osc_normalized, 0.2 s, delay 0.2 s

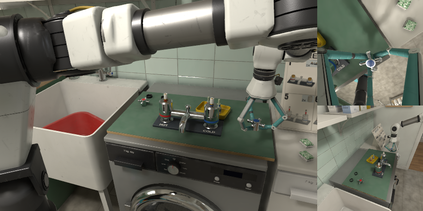R 72 -710 909, 1 0 -100, -97 25 -1, 20, tips 0 -15 166, 15 8 167, -15 8 167. Base. Camera -461 -253 1383, 85 -21 -48, -27 -96 -6

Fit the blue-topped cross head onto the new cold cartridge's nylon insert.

[0.202, 0.129, 0.134, 0.002, -0.003, 0.137, 0.94, 0.000, 0.000, 0.000, 0.000, 0.000, 0.000, 0.000, 0.000, 0.000, 0.000, 0.000, 0.000]
